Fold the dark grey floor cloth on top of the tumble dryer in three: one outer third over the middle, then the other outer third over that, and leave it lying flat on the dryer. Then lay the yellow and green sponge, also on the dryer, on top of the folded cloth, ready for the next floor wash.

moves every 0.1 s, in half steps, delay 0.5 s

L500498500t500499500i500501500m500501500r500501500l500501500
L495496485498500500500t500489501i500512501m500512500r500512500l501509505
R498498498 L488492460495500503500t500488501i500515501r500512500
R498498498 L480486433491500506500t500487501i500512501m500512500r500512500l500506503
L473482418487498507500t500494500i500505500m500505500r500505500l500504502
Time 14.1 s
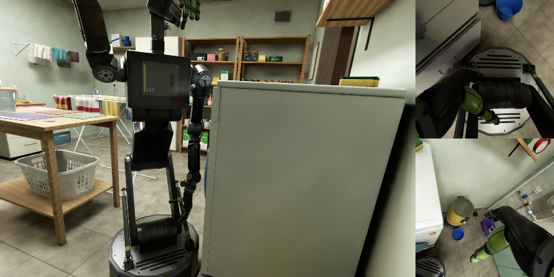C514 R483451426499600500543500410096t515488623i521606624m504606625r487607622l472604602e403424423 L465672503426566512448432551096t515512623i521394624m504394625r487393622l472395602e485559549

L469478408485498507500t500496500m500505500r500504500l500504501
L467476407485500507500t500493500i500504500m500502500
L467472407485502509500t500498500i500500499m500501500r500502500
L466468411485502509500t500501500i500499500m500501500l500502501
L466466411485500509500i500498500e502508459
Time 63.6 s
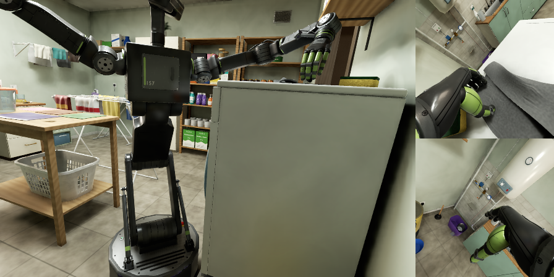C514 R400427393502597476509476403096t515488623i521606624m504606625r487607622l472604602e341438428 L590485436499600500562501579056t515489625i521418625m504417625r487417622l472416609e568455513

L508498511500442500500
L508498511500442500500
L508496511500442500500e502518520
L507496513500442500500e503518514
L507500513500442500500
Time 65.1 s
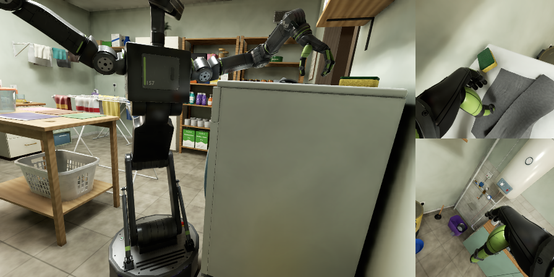C514 R400427393502597476509476403096t515488623i521606624m504606625r487607622l472604602e341438428 L598481445500600500418500558054t515487624i521419625m504419625r487419622l472416609e567456533

hold
hold
hold
hold
hold
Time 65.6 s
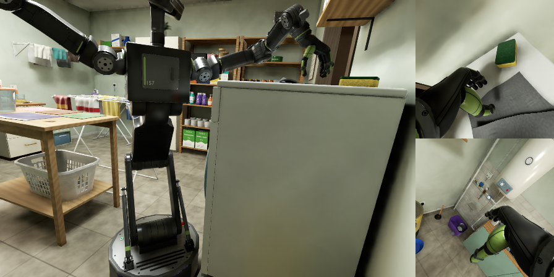C514 R400427393502597476509476403096t515488623i521606624m504606625r487607622l472604602e341438428 L600481448500600500402500518054t515487624i521419625m504419625r487419622l472416609e566452527

L496498499
hold
hold
hold
hold
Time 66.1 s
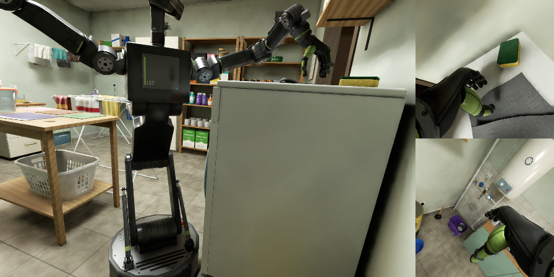C514 R400427393502597476509476403096t515488623i521606624m504606625r487607622l472604602e340438428 L601481448500600500401500514054t515487624i521419625m504419625r487419622l472416609e566451526

L501512506500496500500
L508538511500490500500
L510542510500490500500
L505524505
L498508502
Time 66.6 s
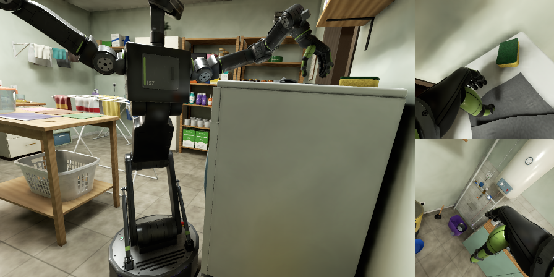C514 R400427393502597476509476403096t515488623i521606624m504606625r487607622l472604602e340438428 L600481448500600500401500514054t515487624i521419625m504419625r487419622l472416609e566451526

L496502503
L496502503
L498504500
Lt500501500
hold
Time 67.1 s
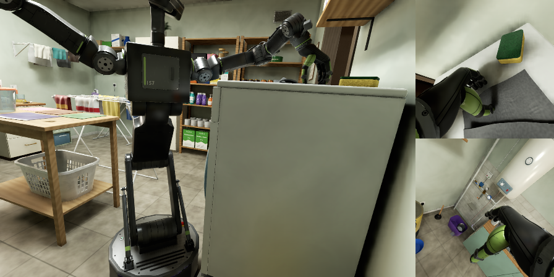C514 R400427393502597476509476403096t515488623i521606624m504606625r487607622l472604602e341438428 L602489449500600500400500508054t515487624i521419625m504419625r487419622l472416609e567454527

L498502502
hold
hold
Lt500495500i500505500m500505500r500505500l500504500
hold
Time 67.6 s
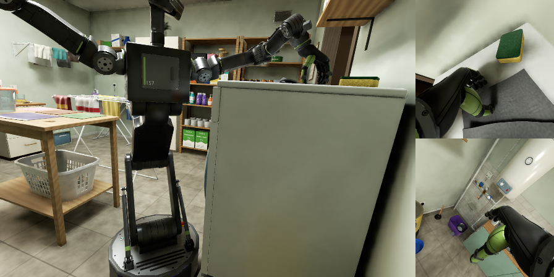C514 R400427393503597476509476403096t515488623i521606624m504606625r487607622l472604602e341438428 L602489449500600500400500508053t515487624i521419625m504419625r487419622l472416609e567455527

Li500505500m500505500r500505500l500504500
Lt500496500i500505500m500505500r500505500l500504500
Lt501496500i500505500m500505500r500505500l500504500
Lt501496500i500505500m500505500r500505500l500504500
Lt501496500i500505500m500505500r500505500l500504500
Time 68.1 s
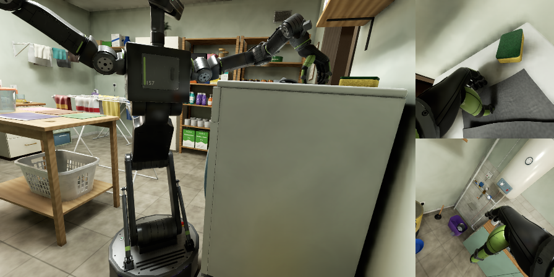C514 R400427393503597476509476403096t515488623i521606624m504606625r487607622l472604602e340438428 L602489449500600500400500508050t515486624i521421625m504421625r487421622l472419609e567455527

Lt500495500i500505500m500505500r500505500l500505500
L500504502i500505500m500505500r500505500l500505500
Lt500501500i500505500m500505500r500505500l500505500
Li500505500m500505500r500505500l500505500
Li500505500m500506500r500505500l501506500
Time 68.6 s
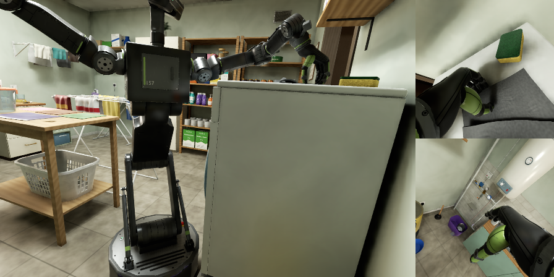C514 R400427393503597476509476403096t515488623i521606624m504606625r487607622l472604602e341438428 L602489449500600500400500508040t515483624i521428625m504428625r487428622l472424609e567455527

L500506502i500505500m500506500r500505500l501506500
Li500506500m500506500r500505500l500506500
L498504502i500506499m500507499r500505500l500505500
Li500507499m500507499r500505500l500506500
Li500507499m500507499r500505500l500506500
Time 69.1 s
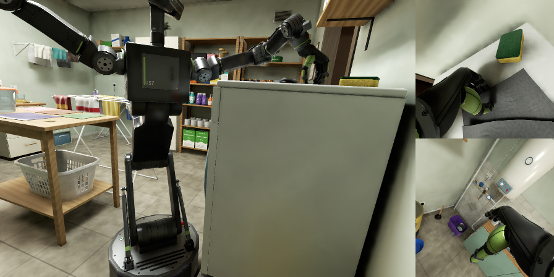C514 R400427393503597476509476403096t515488623i521606624m504606625r487607622l472604602e341438428 L602489449500600500400500508031t514482624i521436626m504436626r487437622l472433609e567455527

Lt501499500m500507499r500506500l500506500
Li500506500m500507499r500506500l500506500
Li500505500m500507499r500506500l500506500
Li500506499m500506499
Lt501491500i499502499m501503499
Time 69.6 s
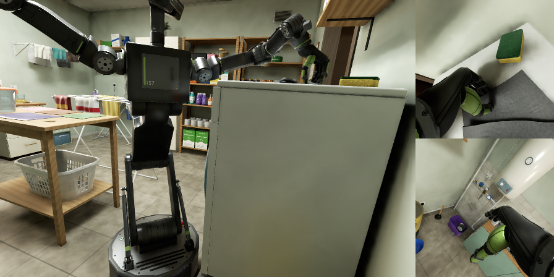C514 R400427393503597476509476403096t515488623i521606624m504606625r487607622l472604602e341438428 L602489449500600500400500508025t514484624i521443626m504443626r487445622l472442610e567455527

Lt501488499i499502499m501502498
Lt502488499i500502499m501503498
Lt502490499m500504499
Lt501492500
Li500498501
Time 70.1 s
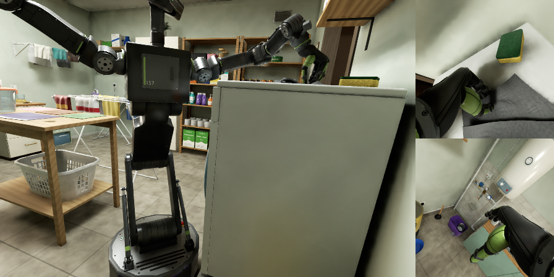C514 R400427393503597476509476403096t515488623i521606624m504606625r487607622l472604602e341438428 L602489449500600500400500508017t514484624i521452625m503451626r487453622l472451610e567455527

Lt501493499
hold
Lt501494499
hold
L500506502
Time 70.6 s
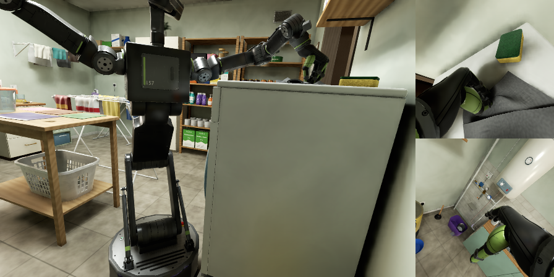C514 R400427393503597476509476403096t515488623i521606624m504606625r487607622l472604602e340438428 L602489449500600500400500508003t514474624i520459622m504453625r487453622l472451610e567455527

hold
hold
hold
hold
hold
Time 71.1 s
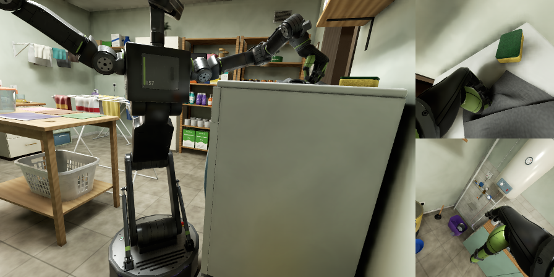C514 R400427393503597476509476403096t515488623i521606624m504606625r487607622l472604602e341438428 L602489449500600500400500508002t515472624i520456623m504453626r487453622l472451610e567455527

hold
L503504504
hold
L500506502
L500506502
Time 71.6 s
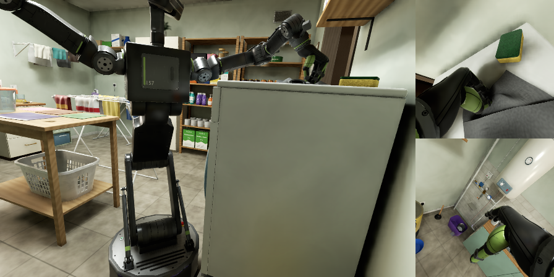C514 R400427393503597476509476403096t515488623i521606624m504606625r487607622l472604602e341438428 L602489449500600500400500508002t515471624i520456623m504453626r487453622l472451610e567455527

hold
hold
L498502502501498484500
L495498503500498467500
L493498504499500464500
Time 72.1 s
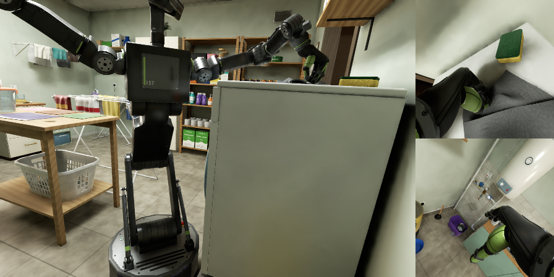C514 R400427393503597476509476403096t515488623i521606624m504606625r487607622l472604602e341438428 L602489449500600500400500508002t515471624i520456623m504453626r487453622l472451610e567455527

L495498503499500464500
L495496503497500464500
L492492502497500464500
L486484503498500472500e504512499
L480474502498502480500e502504500
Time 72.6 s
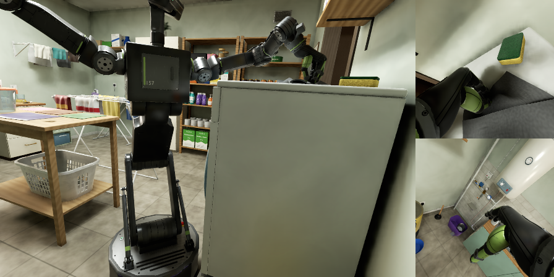C514 R400427393503597476509476403096t515488623i521606624m504606625r487607622l472604602e341438428 L601488449515599499401515508001t515470624i520456623m504453626r487453622l472451610e568455528

L478470502499502484500
L480474502499502486500
L490486502
Li500496501m500496500r500496500l500496500
hold
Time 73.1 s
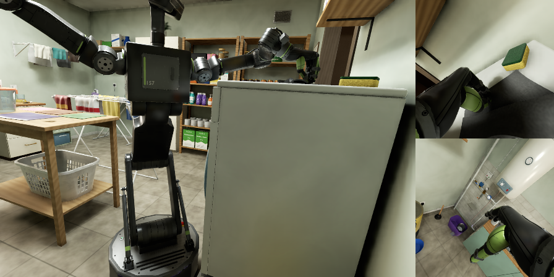C514 R400427393502597476509476403096t515488623i521606624m504606625r487607622l472604602e341438428 L600486449544590497410544508000t515468623i520456624m504455625r487453622l472451610e568458529

Li500496501
L505498503500498508500t500502500i501492502m500494501r500494501l499495501
L515496505500496520500t500510501i501479504m500485502r500486501l498487502
L520496506499494527500t500517501i501468503m500475502r500475501l500473500
L522498508499492527500t500517501i500472501m500475500r500474499l500478500
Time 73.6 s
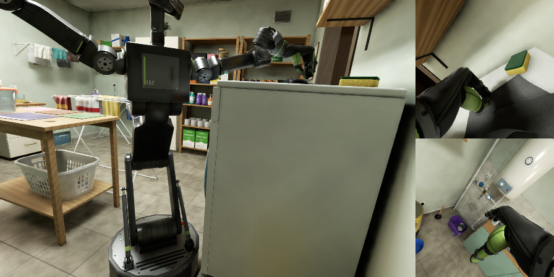C514 R400427393503597476509476403096t515488623i521606624m504606625r487607622l472604602e340438428 L598481449551586496414551509000t515468623i520455624m504454625r487452622l472450610e568457528

L522498506501494526500i500481497m500484499r500484499l502484498
L522498506501494526500m500491499r500492499l501492498
L522498506499494527500l501496499
L522498508499492527500
L522498508499492527500
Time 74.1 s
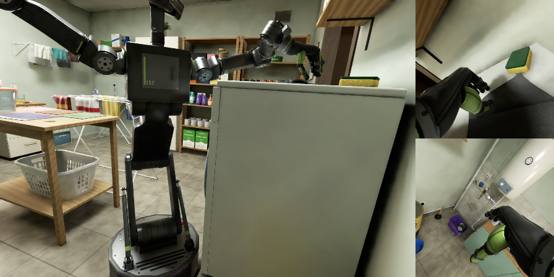C514 R400427393503597476509476403096t515488623i521606624m504606625r487607622l472604602e340438428 L600482450539592497408539506025t515477624i521438628m504436627r487435623l470433611e568457528

L522498506499494527500
L515498505500496518500
hold
hold
hold
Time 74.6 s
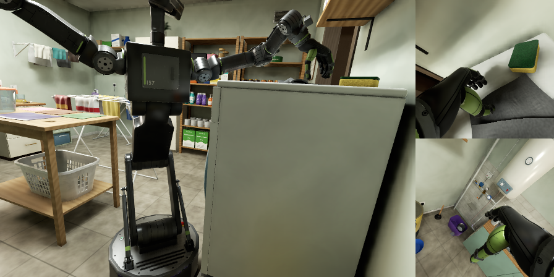C514 R400427393502597476509476403096t515488623i521606624m504606625r487607622l472604602e340438428 L607482451512599500401512499054t515488625i521419625m504419626r487418622l472416609e568455526

L493512504500498500500
L487534507502496500500
L489534506
L495516503
L496506503
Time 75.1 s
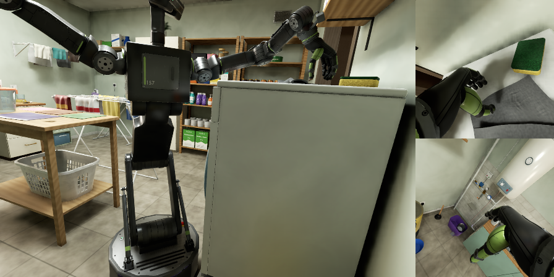C514 R400427393502597476509476403096t515488623i521606624m504606625r487607622l472604602e340438428 L609482452500600500400500496054t515488625i521419625m504418626r487418622l472416609e568454524

L496504503
L498504502
L498504502
L498504502
hold
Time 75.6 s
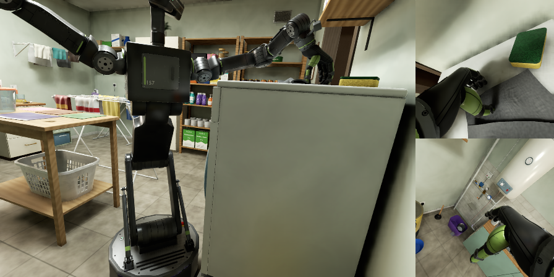C514 R400427393502597476509476403096t515488623i521606624m504606625r487607622l472604602e340438428 L607488453501600501400501494054t515488625i521419625m504418626r487418622l472416609e568457525

hold
L498504502500500500500t500495500i500505500m500505500r500505500l500504500
hold
Lt500495500i500505500m500506500r500505500l500504500
Lt500495500i500505500m500506500r500506500l500504500
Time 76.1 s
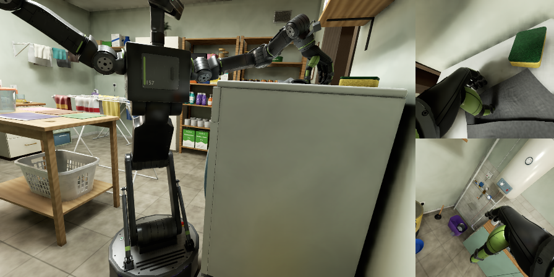C514 R400427393503597476509476403096t515488623i521606624m504606625r487607622l472604602e340438428 L607489453500600500400500494053t515487625i521419625m504418626r487418622l472416609e568457525

Li500505500m500506500r500506500l500504500
Lt500495500i500505500m500506500r500506500l500504500
Lt500495500i500505500m500506500r500506500l500504500
Lt500495500i500505500m500506500r500506500l500505500
Lt500494500i500505500m500506500r500506500l500505500
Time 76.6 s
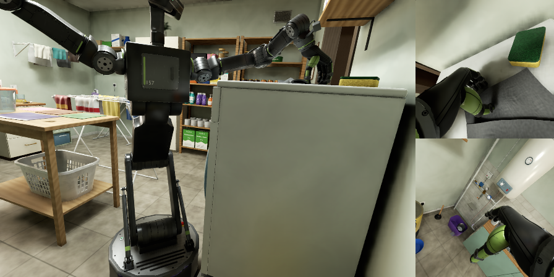C514 R400427393503597476509476403096t515488623i521606624m504606625r487607622l472604602e340438428 L607489453500600500400500494045t515485625i521424625m504424626r487423622l472421609e568457525

Lt501493500i500505500m500506500r500506500l500505500
Lt501493500i500505500m500506500r500506500l500505500
Lt501492499i500505500m500506499r500506500l500505500
Lt500491499i500505500m500507499r500506499l500506500
Li500505500m500506499r500506499l501506500
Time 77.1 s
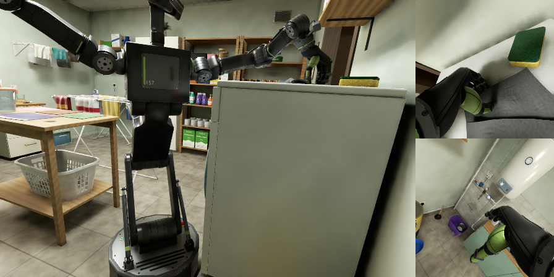C514 R400427393503597476509476403096t515488623i521606624m504606625r487607622l472604602e340438428 L607489453500600500400500494034t514482625i521433625m504434626r487433622l472428609e568457525

Lt500493500i500506500m500506500r500506500l501506500
Lt501496500i500506500m500506500r500505500l500506500
Lt501499499i500507499m500506499r500505500l500506500
Lt501499499i500508499m500507499r500506500l500506500
Li500507499m500507499l500506500
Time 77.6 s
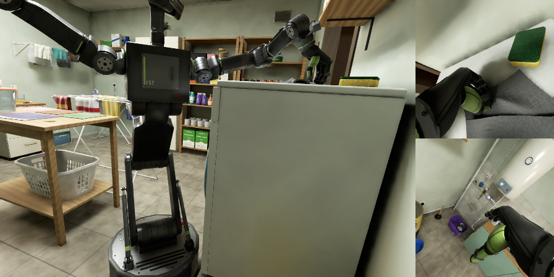C514 R400427393503597476509476403096t515488623i521606624m504606625r487607622l472604602e340438428 L607489453500600500400500494019t514475625i521440626m504442626r487443622l472436609e568457525

Li500507498l500506500
Lt501491499i499504498m500503498
Lt502489499
hold
Lt502492499i500502500
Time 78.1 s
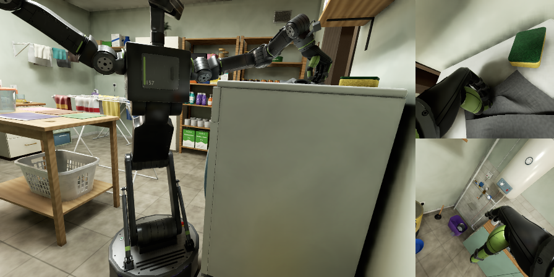C514 R400427393503597476509476403096t515488623i521606624m504606625r487607622l472604602e340438428 L607489453500600500400500494012t514475624i521448626m504449626r487451622l472446610e568457525

hold
Lt501495499m501502499
L500506502t501495499i500502499m501503499
hold
Lm500502500
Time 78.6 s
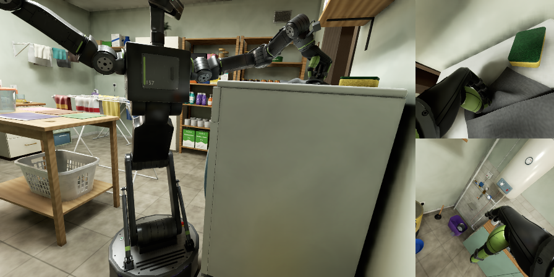C514 R400427393503597476509476403096t515488623i521606624m504606625r487607622l472604602e340438428 L607489453500600500400500494004t514470624i521451625m504451625r487453622l472451610e568457525

Lt502495499
hold
L501504504
hold
hold
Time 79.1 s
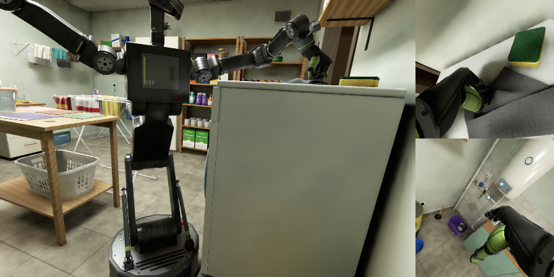C514 R400427393503597476509476403096t515488623i521606624m504606625r487607622l472604602e340438428 L607489452500600500400500494001t514469624i521452625m504453625r487453622l472451610e568457525

hold
hold
hold
L501506504
hold
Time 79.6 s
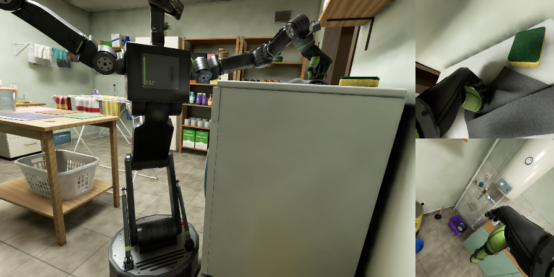C514 R400427393503597476509476403096t515488623i521606624m504606625r487607622l472604602e340438428 L607489452500600500400500495001t514469624i521453624m504453625r487453622l472451610e568457525

hold
hold
hold
Lt502493499i500503499m500502499
L503504504t502488497i499505498m500503498
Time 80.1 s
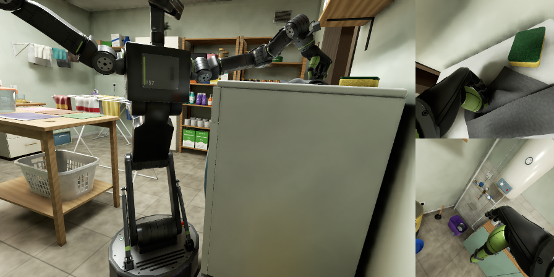C514 R400427393503597476509476403096t515488623i521606624m504606625r487607622l472604602e340438428 L607489452500600500400500495001t514469624i521452624m504453625r487453622l472451610e568457525

Lt503485496i499507497m500504498
hold
hold
Li500505498
hold
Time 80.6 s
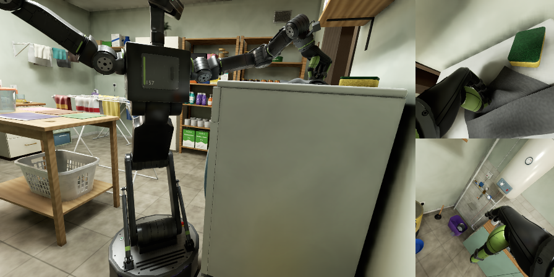C514 R400427393503597476509476403096t515488623i521606624m504606625r487607622l472604602e340438428 L607489453500600500400500495000t514468624i521453624m504453625r487453622l472451610e568457525

hold
Lt502489497i499505498
L498502502t502490497i499504499m501503499r500499500l500499500
L498496502t502498499i500495501m500494500r500492501l498492501
L501488504500498500500t501510501i501481503m500484501r499480501l498481501
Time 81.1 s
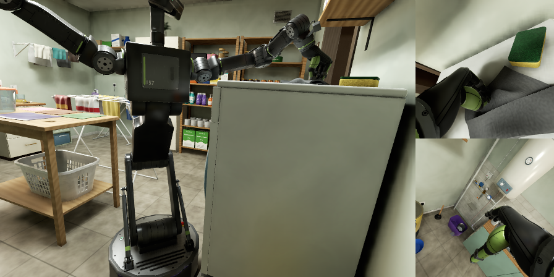C514 R400427393503597476509476403096t515488623i521606624m504606625r487607622l472604602e340438428 L607489453500600500400500494000t514464623i521456623m504454625r487453622l472451610e568457525

L503484504500494500500t501517501i500474502m500476500r499478501l500479500
L503482505500490500500i500477500m500483500r501486500
L504482507500490500500m500488499r501492499l501493499
L503482505500490500500r501495499l501495499
L505482505500488500500m500497500
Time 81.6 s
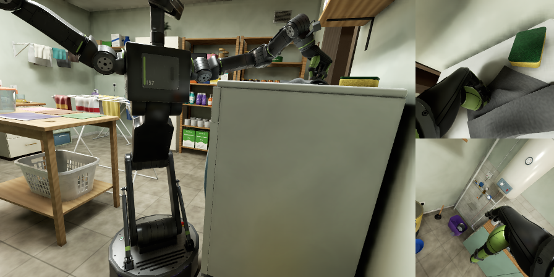C514 R400427393502597476509476403096t515488623i521606624m504606625r487607622l472604602e340438428 L607488453500600500400500494000t514463623i521454624m504451625r487448622l471446610e568457525

L503484505500490500500
L501490504
Ll500499500
L498498502
hold
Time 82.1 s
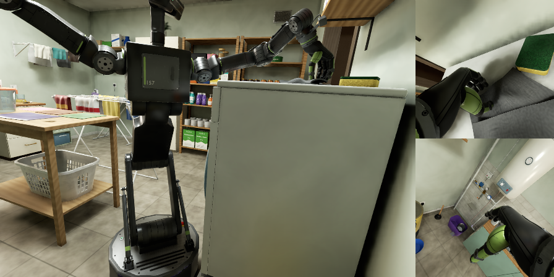C514 R400427393502597476509476403096t515488623i521606624m504606625r487607622l472604602e340438428 L609484454500600500401500485037t515480624i522427625m504427625r487427622l472426609e568455523

L497498495500496500500t500502500i499497500m500498500r500498500l500498500
L498496470500490500500
L497494444500482500500i500498500
L496496417500476498500
L495504413500474498500e474476391
